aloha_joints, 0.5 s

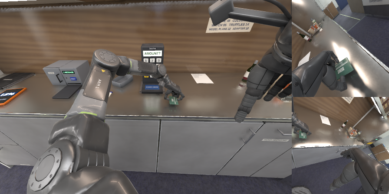R joints 130 9 -80 99 -87 100 -90, 366 58 307, 0 0 -100, 100 0 0, 96, tips 15 -12 123, 21 106 124, 4 106 125, -13 107 122, -28 104 102. L joints -62 128 39 71 150 -44 -60, 565 371 25, 0 0 -100, -67 74 0, 30, tips 16 -16 107, 16 -79 108, 6 -44 65, -10 -41 58, -21 -41 53. Torso joints 296. Camera 70 68 472, 53 61 -60, 74 -67 -3
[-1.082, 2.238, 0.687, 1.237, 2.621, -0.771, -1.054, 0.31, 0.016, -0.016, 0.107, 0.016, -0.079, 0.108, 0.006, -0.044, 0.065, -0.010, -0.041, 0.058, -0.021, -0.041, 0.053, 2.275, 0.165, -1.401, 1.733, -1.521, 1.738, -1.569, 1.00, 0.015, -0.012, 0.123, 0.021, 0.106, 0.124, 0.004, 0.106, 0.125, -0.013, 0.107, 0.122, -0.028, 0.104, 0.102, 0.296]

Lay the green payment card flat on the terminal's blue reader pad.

[-1.058, 2.232, 0.670, 1.261, 2.610, -0.757, -1.024, 0.16, 0.016, -0.020, 0.106, 0.016, -0.074, 0.107, 0.006, -0.045, 0.064, -0.011, -0.043, 0.057, -0.021, -0.041, 0.052, 2.275, 0.166, -1.401, 1.733, -1.521, 1.738, -1.568, 1.00, 0.015, -0.012, 0.123, 0.021, 0.106, 0.124, 0.004, 0.106, 0.125, -0.013, 0.107, 0.122, -0.028, 0.104, 0.102, 0.296]
